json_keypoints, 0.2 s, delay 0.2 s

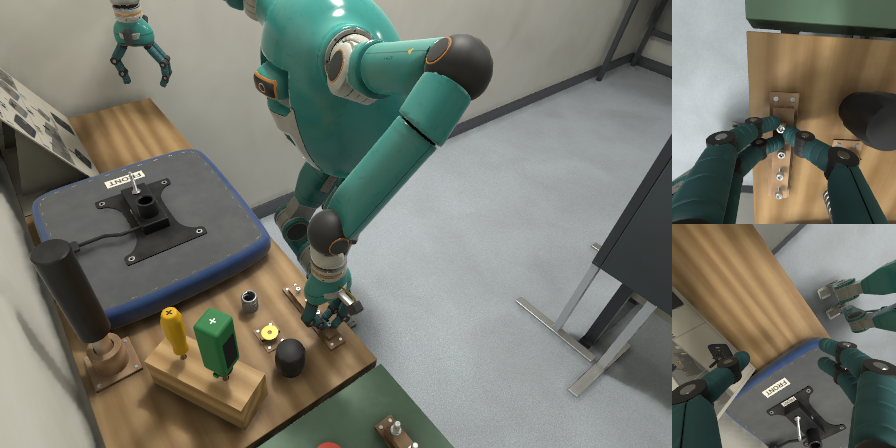R 417 -188 990, 0 -1 -100, -89 46 0, 75, tips 0 -47 145, 12 46 147, -12 46 146. L 284 547 798, 0 0 -100, 99 14 0, 0, tips 0 8 144, 12 -12 146, -12 -6 144. Base. Camera 535 989 1523, -37 -63 -68, -88 48 4
{"right": {"points": [417.4, -187.1, 1109.6, 459.5, -210.0, 989.7, 375.0, -166.1, 989.5], "thumb": [0.0, -46.7, 145.3], "index": [11.5, 45.6, 146.5], "middle": [-11.5, 45.6, 146.2]}, "left": {"points": [283.5, 547.6, 917.5, 294.0, 548.8, 797.6, 274.2, 546.1, 797.5], "thumb": [0.0, 7.6, 144.2], "index": [11.5, -12.3, 146.3], "middle": [-11.5, -6.4, 144.1]}, "base": [0.0, 0.0, 0.000]}

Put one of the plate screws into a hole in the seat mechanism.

{"right": {"points": [417.3, -187.2, 1109.6, 459.5, -210.1, 989.8, 374.9, -166.1, 989.5], "thumb": [0.0, -47.3, 145.6], "index": [11.5, 45.9, 146.6], "middle": [-11.5, 46.1, 146.2]}, "left": {"points": [283.1, 547.1, 925.0, 293.5, 548.3, 805.1, 273.7, 545.6, 805.0], "thumb": [0.0, 3.6, 143.2], "index": [11.5, -6.2, 144.5], "middle": [-11.5, -6.3, 145.1]}}
